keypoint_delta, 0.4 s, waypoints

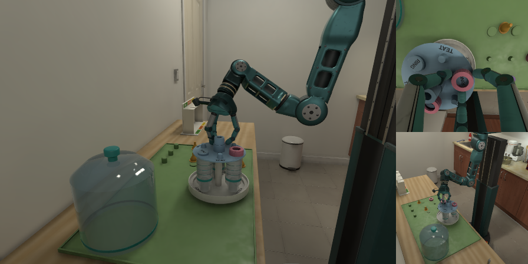R 69 256 742, -10 100 -3, 68 9 72, 49, tips 0 -32 152, 29 17 152, -29 16 152. Base. Camera 421, 0 30 96, 100 1 0

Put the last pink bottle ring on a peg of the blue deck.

R514476514474493505479500513t500496500i503501500m497502500 B500500500
